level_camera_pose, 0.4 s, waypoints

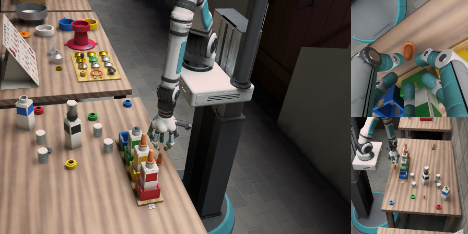R 55 985 1233, 0 100 0, -93 0 -36, 37, tips 0 -27 147, 25 -8 147, 15 21 146, -16 22 146, -25 -8 147. Base. Camera 1093, 6 56 82, 99 -11 0
R514746558500600500407500464037t500500500i500500500m500500500r500500500l500500500 B500500500

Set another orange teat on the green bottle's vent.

R514762559500600500407500464038i499500500m499500500
